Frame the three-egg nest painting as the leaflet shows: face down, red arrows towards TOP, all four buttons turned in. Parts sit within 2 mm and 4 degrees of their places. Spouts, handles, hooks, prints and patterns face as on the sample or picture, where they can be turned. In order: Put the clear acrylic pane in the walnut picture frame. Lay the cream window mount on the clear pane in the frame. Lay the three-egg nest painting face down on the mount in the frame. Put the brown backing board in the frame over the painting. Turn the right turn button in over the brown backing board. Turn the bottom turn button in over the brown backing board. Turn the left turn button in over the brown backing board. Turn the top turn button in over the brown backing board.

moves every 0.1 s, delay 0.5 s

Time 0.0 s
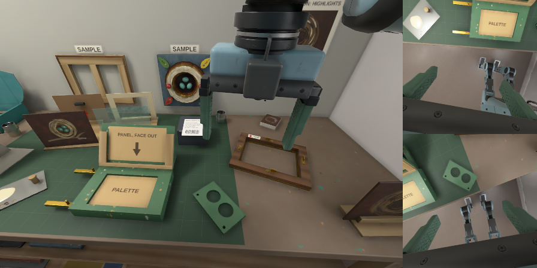C536 R514538298500600500598500480110e582499264 L416525290500600501598500481110e372489229

hold
R500497500e500504504 L500497500
R500490499e500509510 L500490499e497495502
R500482499e499507512 L500482499501500500500e496489503
R500476499501500500500e496502511 L500476499e497483502
R500473499e494497508 L500473499e500478500
R500475500e494493505 L500475499e500478500
R500478500e494491503 L500477500e500478500
R500481500e495491503 L500480501e499479500
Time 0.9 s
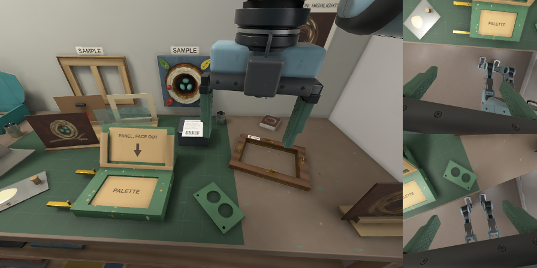C536 R514538299500600500598500481110e582503267 L416524291500600501598500481110e371490230

R500482500e495492502 L500482501e499479500
R500484501e494494502 L500484501e499479500
R500492501499500500500e496497502 L500491502e498482501
R500500502 L500498502499500500500e498491503
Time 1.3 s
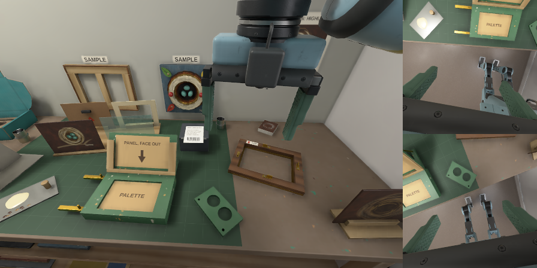C536 R515536301500600501598500481110e581512273 L417523293500600502598500481110e372492234

R500503501499500500500 L500502501
hold
hold
hold
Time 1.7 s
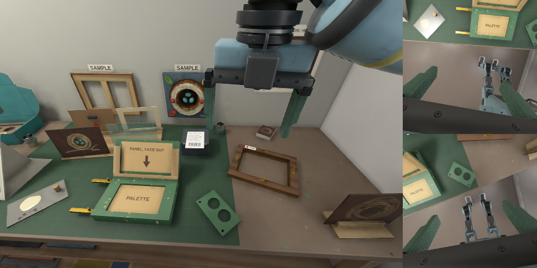C536 R516538305500600501598500481110e580517278 L418524297500600502598500481110e372491237

R500499500 B500501499
B501504496
B503510490
B505516484
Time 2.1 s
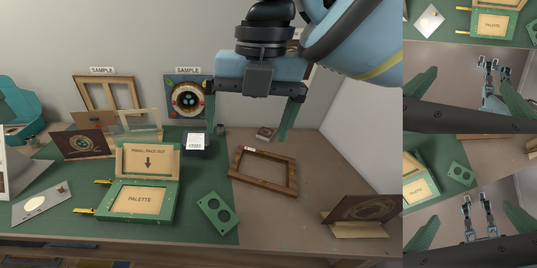C536 R516541307500600500598500481110e580521279 L418528299500600501598500481110e372492239

B507521478
B509526474
B510530469
B511532467
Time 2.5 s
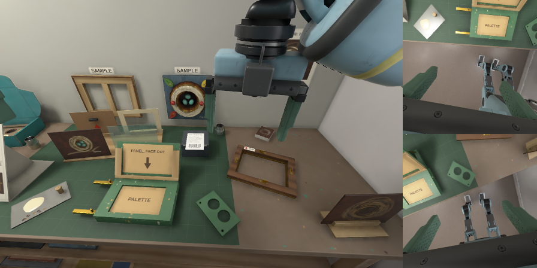C536 R516541307500600500598500481110e579521280 L418527299500600501598500481110e372492239

B512534464
B513536463
B512536463
B512535464
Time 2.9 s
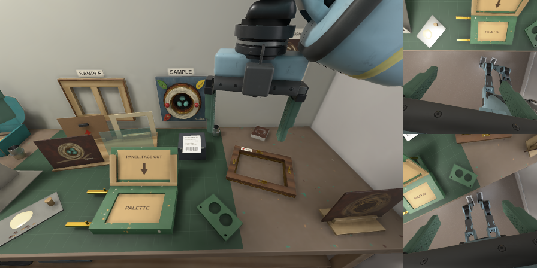C536 R516541307500600500598500481110e580521280 L418527299500600501598500481110e373492237

B511532467
B510530469
B509527473
B508522477
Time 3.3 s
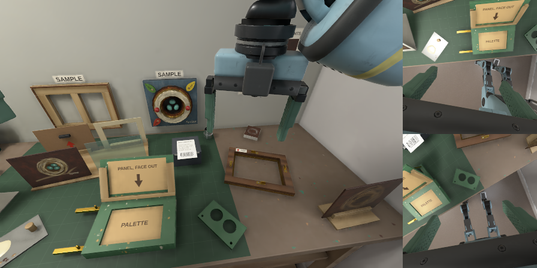C536 R516541307500600500598500481110e580521280 L418527299500600501598500481110e373492237

B506517483
B503511488
B501505494
hold
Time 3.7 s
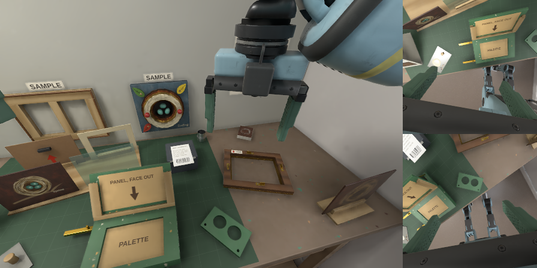C536 R516541307500600500598500481110e580520279 L418527299500600501598500481110e373492237

hold
hold
hold
R492503505503497502460e500497499 L498507505502505498460
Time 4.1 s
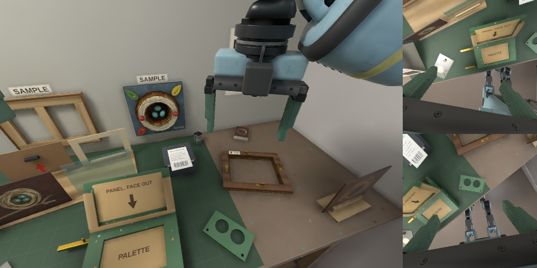C536 R516541307500600500598500481110e580520279 L418527299500600501598500481110e372492238

R483508511507494503460e495498501 L497515510504510497460
R474518519512489503460 L496525516506516494460
R468529525517484503460 L496534522508522491460
R470541528522480501460 L498542526509526488460
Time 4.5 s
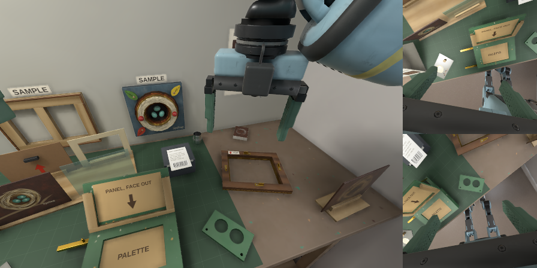C536 R516541307500600500598500481110e580520279 L418527299500600501598500481110e372492239

R475548527525478497470 L501546526510528486473
R482553525525476493500 L506547525511528484500
R487557523525474489500e505524503 L510548525511526483500
R494558520524473487500e508522501 L512548525509521484500
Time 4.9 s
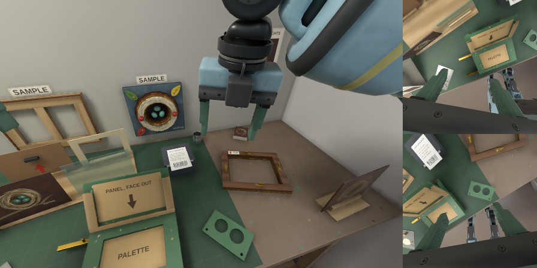C536 R508547313495599512600506493071e578521280 L417535304507599507593496463069e367499242

R499557517523471485500e511523500 L511548526508517486500
R503549514521469485500e515521498 L500541531506512496500
R505538512518468486500e520516495 L487532535505508506500
R506523509515466490500e528509490 L477522536503505513500e516449519
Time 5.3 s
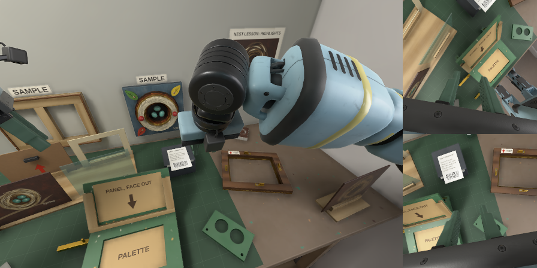C536 R498568324491590543596496528034e577532283 L418555315533593514568486428034e356526249

R504510506511466495500e534503487 L472516533501504517500
R501491504507468502500e535494484 L475509525501503516500
R498478501504470507500e533487483 L482505516501502512500
R496468499502476510500 L490500508500501506500
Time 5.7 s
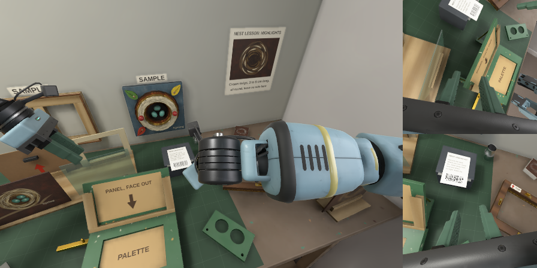C536 R497589331484574565572464559034e581541283 L419574327548587514548487413034e355538252

R495466498500481511500 L496501503
R494464499499484512500
R494464499498486513500e510490492
R493462499497488514500e509512496
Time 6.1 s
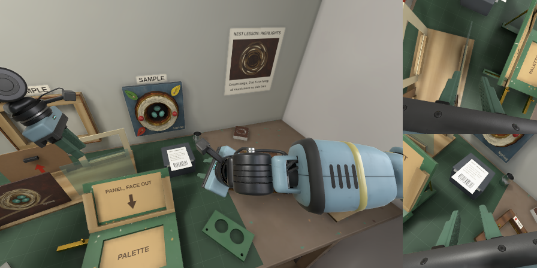C536 R498591333455565561537451579034e594543278 L409581339529595513544498410034e362521261

R493462498497489514500e507526499
R492456497496489516500
R492451497495489517500
R493457497495491515500
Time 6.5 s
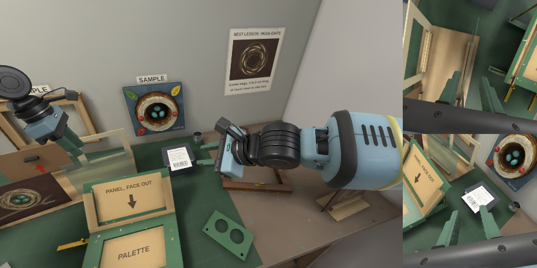C536 R496577333430555545521455587034e602534273 L407581341526596512544499410034e364518263

R494471498496494511500
R496485499498497506500
hold
R500499499
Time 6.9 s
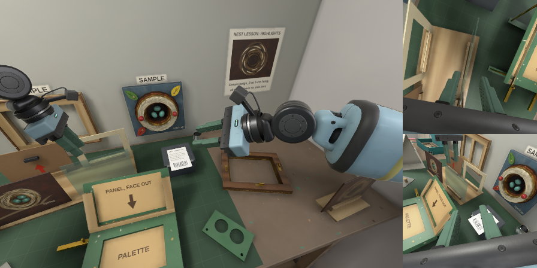C536 R493558332413539530516465592034e605542272 L407581341526596512544500410034e364518263

R500500499
hold
hold
R500501500
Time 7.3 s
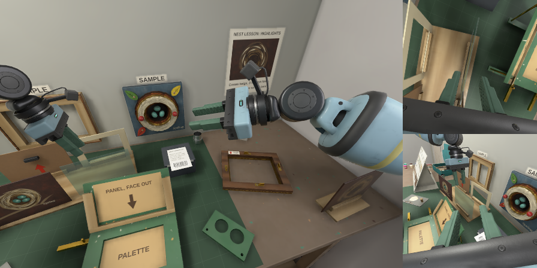C536 R491547331407529522513471595034e602549274 L407581341526596512544500410034e364518263

hold
R500501500
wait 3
L499509501501500500500
L498519502
L498526502501499500500
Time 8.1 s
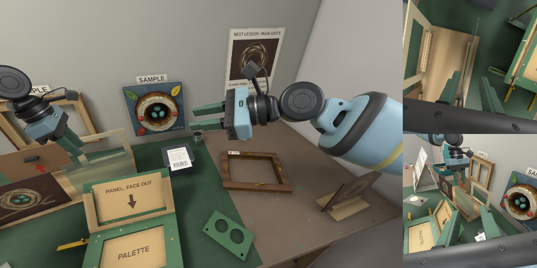C536 R491548331407529522513471595034e603549274 L407581341526596512544500410034e364518263

L499528502
L500527501
L500523500500500500466
L500513500
hold
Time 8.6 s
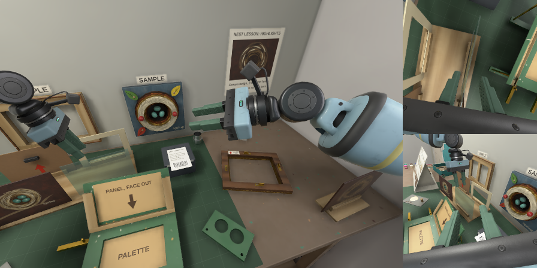C536 R491548331407529522513471595034e602549274 L407585341526596513544500410034e363519263

L500500500
hold
hold
L500499500
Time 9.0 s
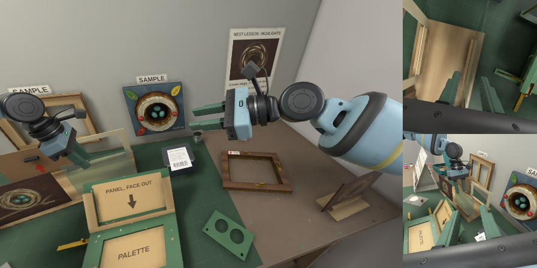C536 R491548331407529522513471595034e603549274 L407596341526596514544501410029e363523265

L500492500
L500482500
L503469497501501499500
L508459494501502498500
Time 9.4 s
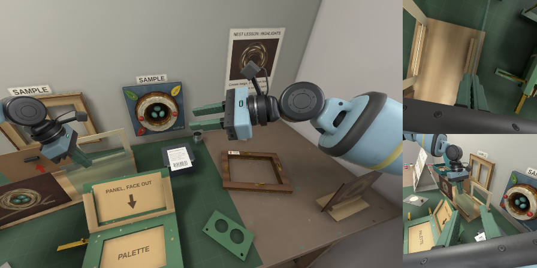C536 R491548331407529522513471595034e603549274 L407597341526596514544501410002e363523265

L517452491503506496500
L525449492506511494500
L533448494509515491500
L538451496510518489500
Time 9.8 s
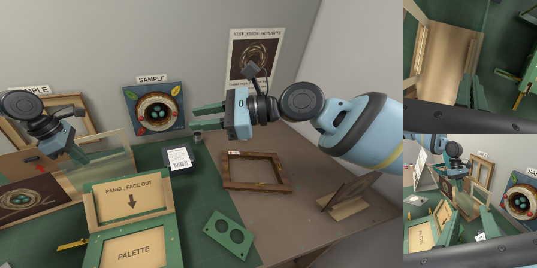C536 R491548331407529522513471595034e603549273 L407592341526596514544501410002e363522264

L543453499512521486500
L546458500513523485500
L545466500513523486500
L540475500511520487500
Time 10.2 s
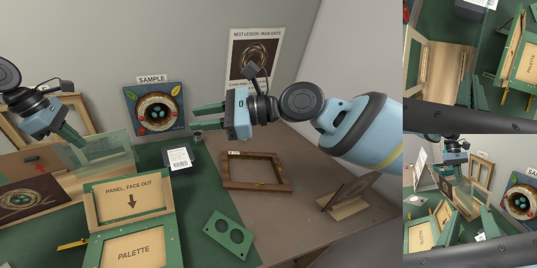C536 R491548331407529522513471595034e603549274 L415571338534593517534505406002e362520260

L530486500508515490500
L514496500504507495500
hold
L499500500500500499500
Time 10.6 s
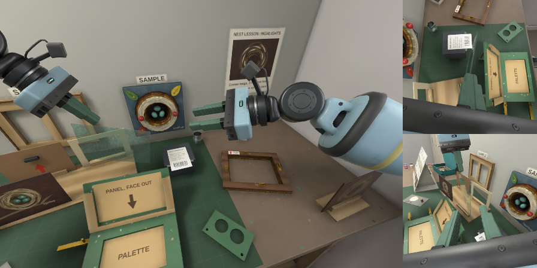C536 R491548331407529522513471595034e603549274 L434552338556581518505518402000e363517261

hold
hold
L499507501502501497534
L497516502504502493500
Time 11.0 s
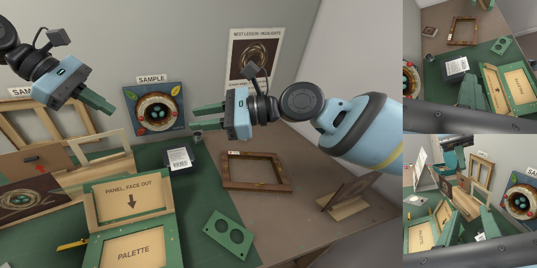C536 R491548331407529522513471595034e602549273 L444547338568572514490528404000e366516265

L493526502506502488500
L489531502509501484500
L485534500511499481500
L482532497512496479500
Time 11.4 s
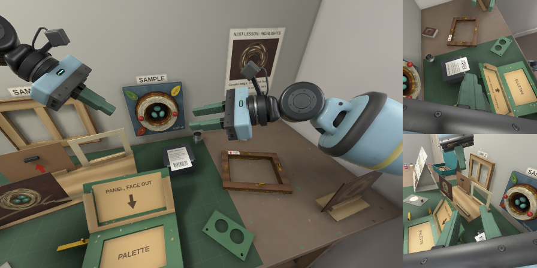C536 R491548331407529522513471595034e602549274 L444547338568572514490528405000e365517265

L477527492511492479500
L473520487510488482500
L468515479508483486500e497565436
L463512473505478492500e505554428
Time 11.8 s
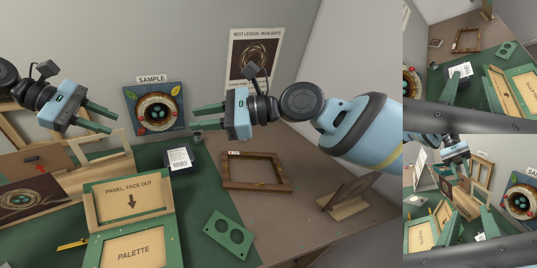C536 R491548331407529522513471595034e603549273 L440559338581555520495540409034e359530261

L459516467501477500500e509534423
L459521465498478507500e511513425
L462528465496481514500
L464535467495484519500
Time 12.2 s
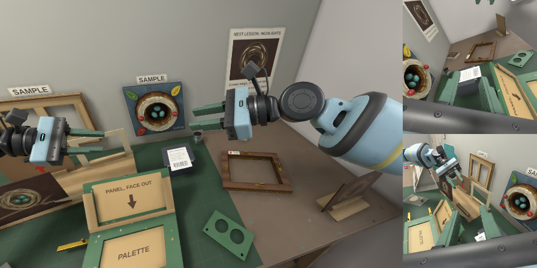C536 R491548331407529522513471595034e603549273 L431569335588530536517552416034e353557244

L470538472495489520500
L476537476495493518500
L484530483496496514500e507493480
L489521489497498510500e506501490
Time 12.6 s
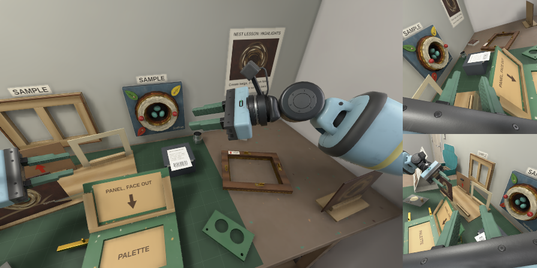C536 R491547331407529522513471595034e603549274 L412577320569528566544556430034e357572213

L495511495498500506500e503504496
L498504499499500502500e501503499
hold
hold
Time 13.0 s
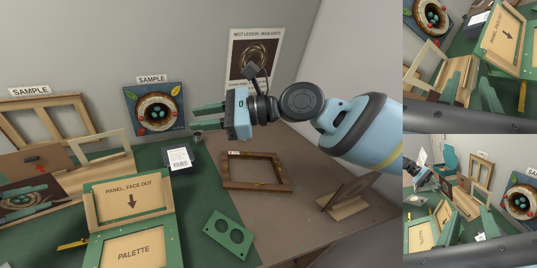C536 R491548331407529522513471595034e603549274 L400592307548550573538562432034e362568193

L504504506
L507509513499500500500
L510512518
L511514520499500501500
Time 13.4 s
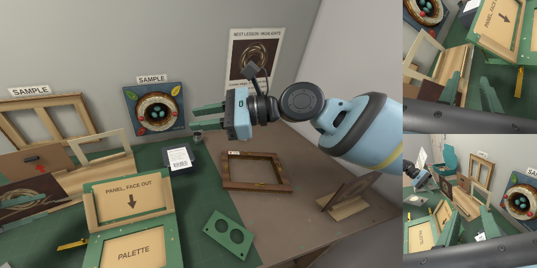C536 R491548331407529522513471595034e603549273 L398596305543554572535564431034e363568190

L510514518
L508511515500499500466
L505506508
hold
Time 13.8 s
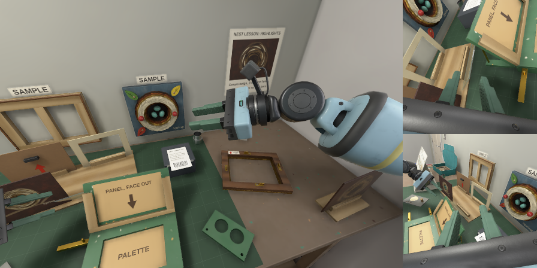C536 R491547331407529522513471595034e603549274 L400598309544555571535563431034e362568193

hold
L500499500499500500500
L498496504496500498500
L496492507492500496500
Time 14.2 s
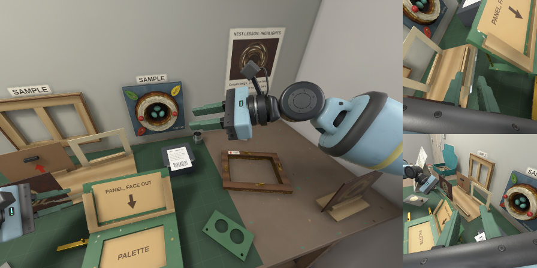C536 R491548331407529522513471595034e603549273 L404603316543555571535563430019e357567203

L495487510489500495500
L495483512487500494500
L495480511488500494500
L496478509491500495500e495490519
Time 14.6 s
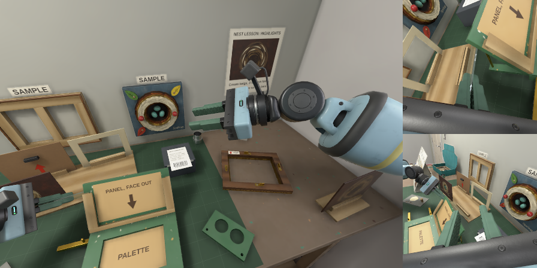C536 R491547331407529522513471595034e603549274 L404603316543556571535562430002e357567204

L499472504495501497500e497492513
L502464500e498494507
L506455500500503499500
L510449502500505498500
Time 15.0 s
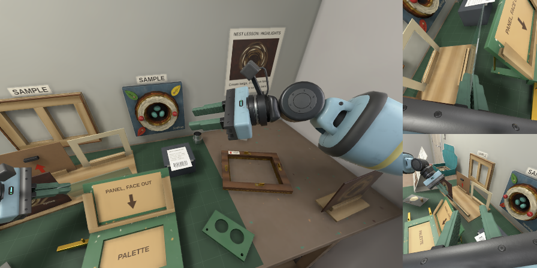C536 R491547331407529522513471595034e603549273 L402598321548564560540546420002e354564213

L515446505500508497500
L519447507499511496500
L525450510499514494500
L529453513499516493500
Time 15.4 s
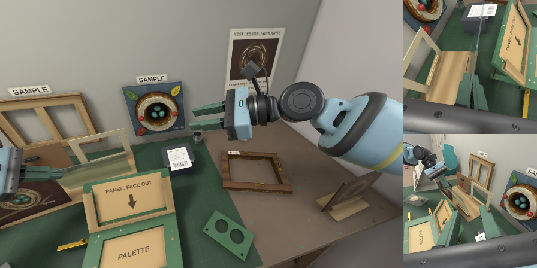C536 R491548331407529522513471595034e603549273 L402584323551566555540539417002e353561219

L534457516499519492500
L538463519498522492500
L539474519498522492500
L537483518498520492500
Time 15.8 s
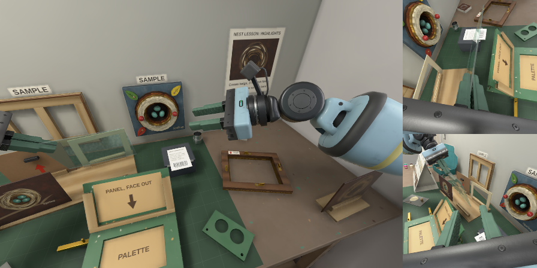C536 R491548331407529522513471595034e603549274 L409562325561564547530535412002e352557230

L527494514498515493500
L518501509499511495500e511494523
L509502504500506497500
hold
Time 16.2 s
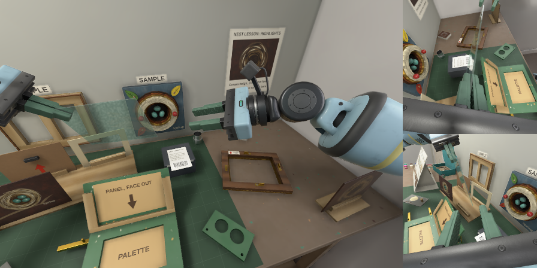C536 R491548331407529522513471595034e603549274 L424545333579557523506531405002e354544251

hold
hold
R498500500501499504500
R495500500501498508500
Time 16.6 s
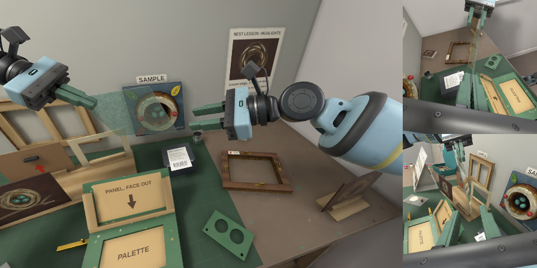C536 R491548331407529522513471595034e602549273 L435543338586550504488529405002e360536265

R487501501501497511500
R479502501502496512500
R473505502502497510500
R471505503501498507500
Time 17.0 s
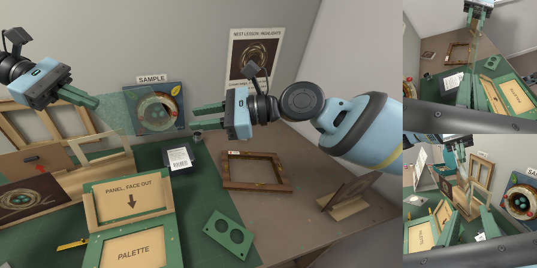C536 R491547331407528522513471595034e603549274 L435543338587550504488529405002e361536267

R474503504e480505508
R480502503501500501466
R489501502
R496501500
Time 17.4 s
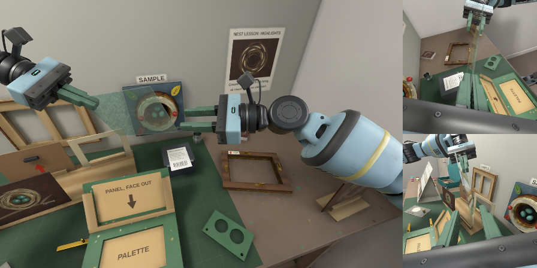C536 R486548331403514518513471595034e598560275 L435543338587550504488529405002e361536266

R500500500
hold
hold
L500500500500499500514
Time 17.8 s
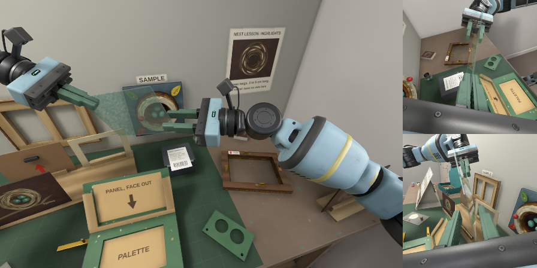C536 R475549333402508516513470595023e589565278 L435543338587550504488529405002e361536266

hold
hold
hold
R502499500499500501500 L499500500500500500518
R509499501497502500500 L491497501
